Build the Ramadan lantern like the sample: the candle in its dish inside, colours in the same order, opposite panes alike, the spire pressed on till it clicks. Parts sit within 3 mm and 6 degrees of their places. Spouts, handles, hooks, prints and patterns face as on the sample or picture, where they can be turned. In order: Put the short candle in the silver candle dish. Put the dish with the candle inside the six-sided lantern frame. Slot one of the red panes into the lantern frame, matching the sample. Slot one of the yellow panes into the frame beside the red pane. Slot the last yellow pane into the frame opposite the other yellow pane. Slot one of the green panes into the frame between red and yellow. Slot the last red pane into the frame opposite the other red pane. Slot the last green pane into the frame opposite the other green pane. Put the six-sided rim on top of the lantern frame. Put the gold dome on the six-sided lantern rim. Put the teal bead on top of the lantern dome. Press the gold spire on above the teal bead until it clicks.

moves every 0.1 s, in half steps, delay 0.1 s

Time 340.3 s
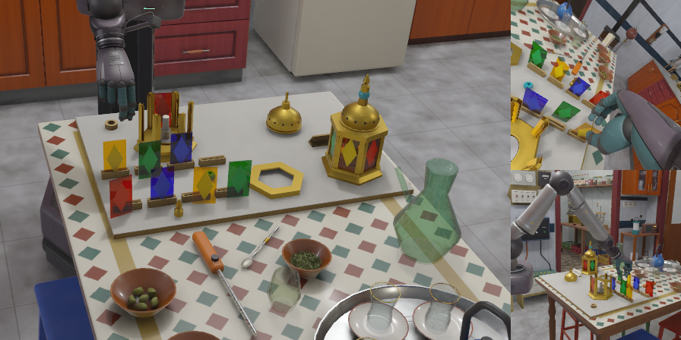C534 R439724626503600491530490405016t515531624i524562625m506562625r490540566l479539560e409609715

R479528463
R489516483498498500500
hold
hold
hold
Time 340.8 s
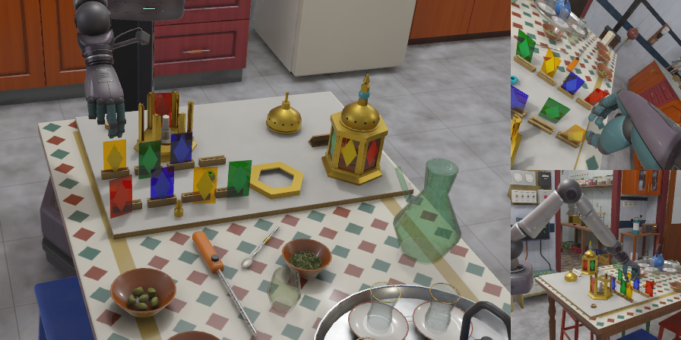C534 R436729620503599490532490406016t515531624i524562625m506562625r490540566l479539560e402617708

hold
hold
hold
R502498502
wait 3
R500512502
R498526502500498500500
R498544502
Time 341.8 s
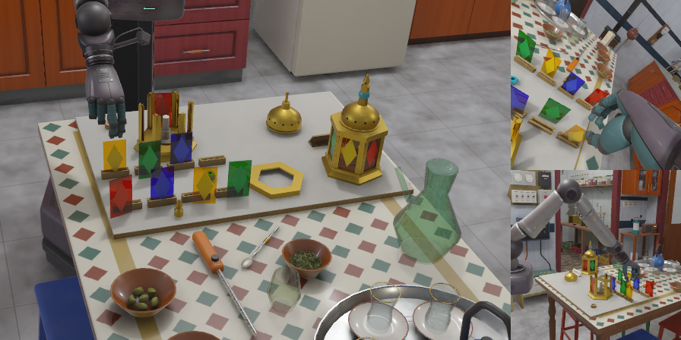C534 R436729620503599490532490406016t515531624i524562625m506562625r490540566l479539560e402617708

R498550500
R500546502
R502536502t500504500i500495500m500495500
R499526504
R500516502t500504500i500495500m500495500
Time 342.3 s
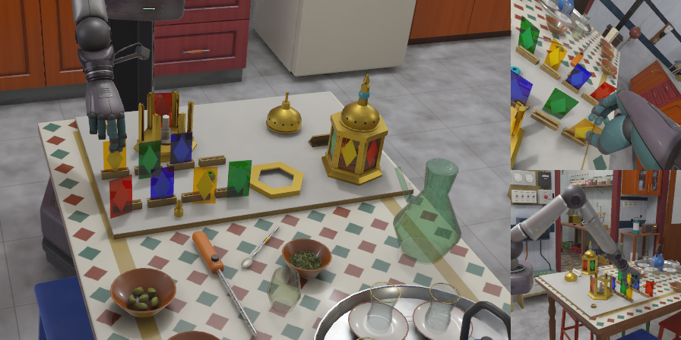C534 R436739620503599491533490406015t515532624i524561625m506562625r490540566l479539560e402623703

Rt500504500i500495500m500495500
R500502502t500504500i500495500m500495500
Rt500504500i500495500m500495500
Rt500504500i500496500m500496500
Rt500502499i500498499m500499499
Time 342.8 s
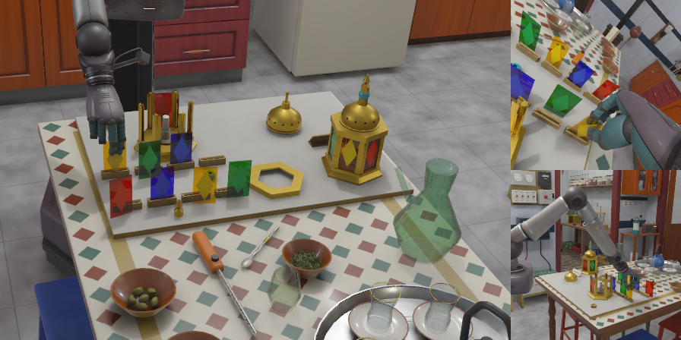C534 R436741620503599490533490406001t515537624i524553626m506554626r490540566l479539560e402624702

Rt501508497i499496498m500497497r500501498l500500498
Rt502513495i498495497m499494496r500500497
Rt502514495i498494498r500500497l501500497
R500490502r500500497
R500480502i499493497r500500497l501501497
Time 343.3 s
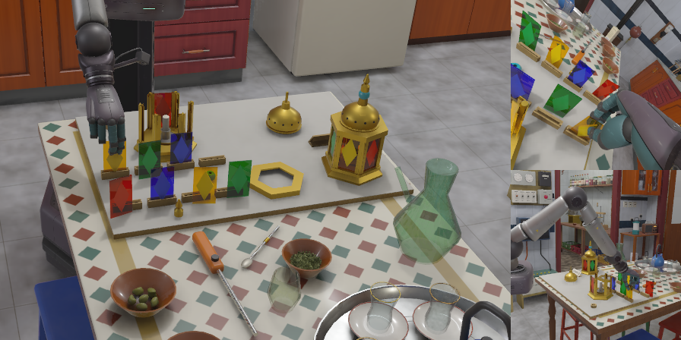C534 R436741620503599490533490406000t515539624i523552625m506552625r490540563l479539558e402624702

R498468502r500500497
R498460502r500500497l500500498
R498458502i498494498r500501497l500500498
R500462502
R500476502r500501498l500501498
